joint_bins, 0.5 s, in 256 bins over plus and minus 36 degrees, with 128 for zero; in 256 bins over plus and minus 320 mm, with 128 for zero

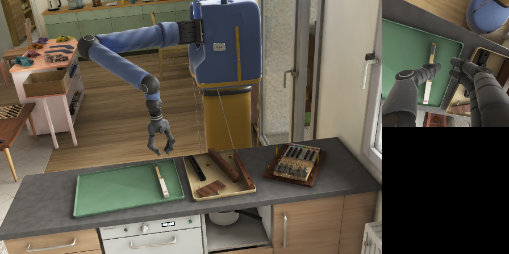R joints 102 63 -118 119 -71 -2 32, 612 -401 112, -1 5 -100, -37 93 5, 19, tips 0 -21 176, 15 20 178, -15 20 178. Torso joints 859. Base. Camera 2379 -224 1131, -89 -1 -45, 3 100 -8

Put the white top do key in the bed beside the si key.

114 140 127 120 138 118 136 31 128 128 128 128 128 128 128 128 128 128 128 128 128
